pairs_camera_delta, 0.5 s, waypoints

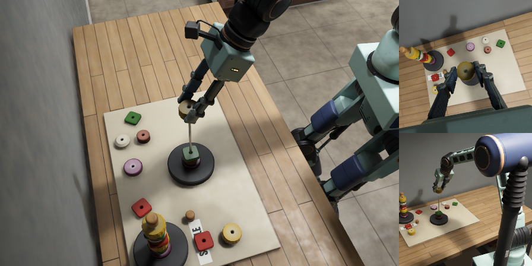R -21 -59 743, -48 61 63, -28 -79 55, 45. Base. Camera 844, 0 -58 -82

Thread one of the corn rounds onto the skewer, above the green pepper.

position x=+0 y=+37 z=+52 rotation rx=-0.2 ry=-0.2 rz=+0.0 grip=-1 | base forward=+0 left=+0 turn_left=+0.0
